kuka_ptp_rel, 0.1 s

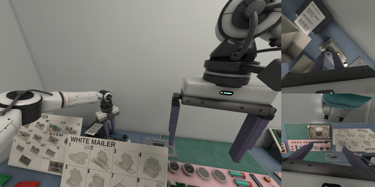R joints 129 24 -93 98 -53 97 -104, 367 -63 1179, 0 0 -100, 0 100 0, 128. L joints 101 42 -119 64 -73 75 77, 573 364 914, 0 0 -100, 86 -50 0, 32. Torso joints 384. Base. Camera 159 28 1390, 88 28 -38, 30 -95 0

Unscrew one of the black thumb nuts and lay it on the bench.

L: PTP_REL {A1 -0.59, A2 0.18, A3 1.06, A4 0.01, A5 -0.79, A6 0.41, A7 -11.09}
